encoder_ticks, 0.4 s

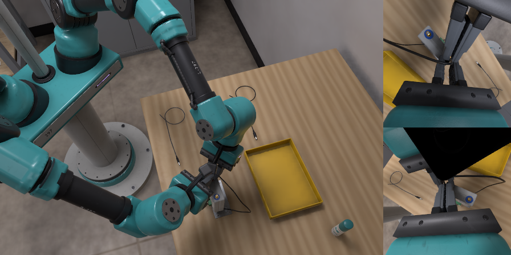R joints 1 53 84 -131 -49 58, 756 -41 147, 8 82 -57, 99 -10 0, 2. L joints -17 58 65 9 55 -78, 756 -2 130, 1 -47 -88, -100 -1 0, 13. Camera 931 -278 939, -33 38 -87, 81 58 -6
2063,2654,3007,557,1485,2711,2,1858,2706,2785,2149,2673,1165,13

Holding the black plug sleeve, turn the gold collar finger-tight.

2063,2655,3006,556,1486,2712,0,1840,2652,2926,2089,2470,1451,13
